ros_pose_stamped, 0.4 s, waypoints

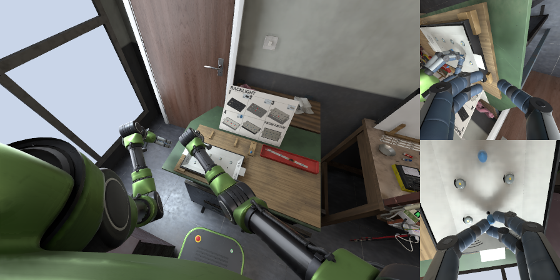R 528 228 904, -8 0 -100, -99 9 8, 0, tips 0 -8 144, 12 12 147, -12 0 143. L 513 405 958, 29 -63 -72, 33 77 -54, 22, tips 0 20 145, 12 -19 147, -12 -19 147. Base. Camera 103 24 1710, 55 17 -82, 29 -96 0
right_pose: {position: {x: 0.5280, y: 0.2279, z: 0.9037}, orientation: {x: 0.674, y: -0.737, z: -0.028, w: 0.028}}
right_gripper: {position: 0.0000}
right_thumb: {thumb_x: 0.0000, thumb_y: -0.0085, thumb_z: 0.1443}
right_index: {index_x: 0.0115, index_y: 0.0125, index_z: 0.1474}
right_middle: {middle_x: -0.0115, middle_y: 0.0003, middle_z: 0.1433}
left_pose: {position: {x: 0.5126, y: 0.4055, z: 0.9577}, orientation: {x: 0.112, y: 0.920, z: -0.319, w: 0.198}}
left_gripper: {position: 0.0220}
left_thumb: {thumb_x: 0.0000, thumb_y: 0.0201, thumb_z: 0.1452}
left_index: {index_x: 0.0115, index_y: -0.0192, index_z: 0.1465}
left_middle: {middle_x: -0.0115, middle_y: -0.0187, middle_z: 0.1468}
base: {forward: 0.0000, left: 0.0000, turn_left: 0.000}

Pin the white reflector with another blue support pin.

right_pose: {position: {x: 0.5292, y: 0.2275, z: 0.8983}, orientation: {x: 0.674, y: -0.737, z: -0.036, w: 0.032}}
right_thumb: {thumb_x: 0.0000, thumb_y: 0.0018, thumb_z: 0.1394}
right_index: {index_x: 0.0115, index_y: -0.0054, index_z: 0.1394}
right_middle: {middle_x: -0.0115, middle_y: -0.0022, middle_z: 0.1423}
left_pose: {position: {x: 0.5123, y: 0.4057, z: 0.9577}, orientation: {x: 0.112, y: 0.920, z: -0.319, w: 0.198}}
left_gripper: {position: 0.0216}
left_thumb: {thumb_x: 0.0000, thumb_y: 0.0198, thumb_z: 0.1451}
left_index: {index_x: 0.0115, index_y: -0.0193, index_z: 0.1465}
left_middle: {middle_x: -0.0115, middle_y: -0.0186, middle_z: 0.1468}
base: {forward: -0.0002, left: 0.0000, turn_left: 0.000}
